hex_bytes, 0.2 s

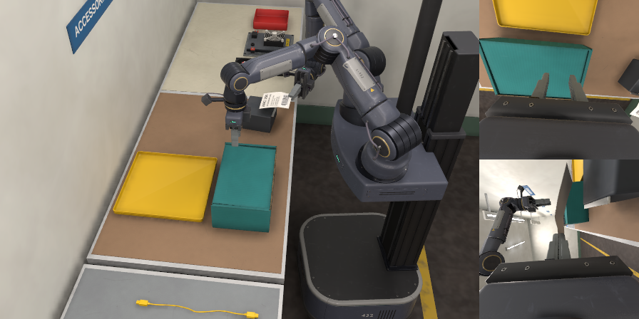R 188 1062 1522, -46 0 -89, 1 100 0, 0. L -15 1007 1216, 0 100 0, 13 0 99, 38. Base. Camera 1199, 0 67 74, 100 0 0

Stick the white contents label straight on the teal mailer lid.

7B275F9EC7F77BC807FFF800800800800800800A71800800800
